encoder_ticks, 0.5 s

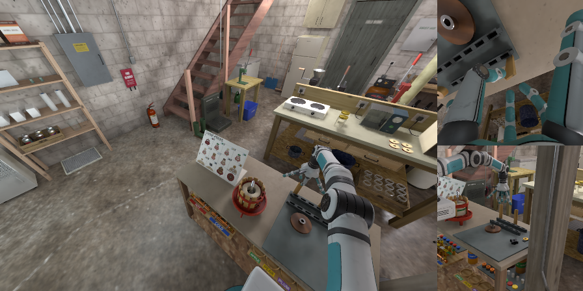R joints -15 73 38 0 69 7, 778 194 173, 0 0 -100, 99 14 0, 36, tips 0 -26 147, 113 -37 129, 15 21 146, -15 21 147, -111 -36 131. Torso joints 799. Base. Camera 8 243 954, 57 49 -66, 65 -76 0
1877,2876,2479,2049,2834,2127,36,0,-26,147,113,-37,129,15,21,146,-15,21,147,-111,-36,131,799,0,0,2048

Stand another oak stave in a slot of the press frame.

1875,2899,2473,2049,2817,2043,25,0,-20,147,113,-36,129,12,16,147,-11,16,147,-113,-36,129,799,0,0,2048
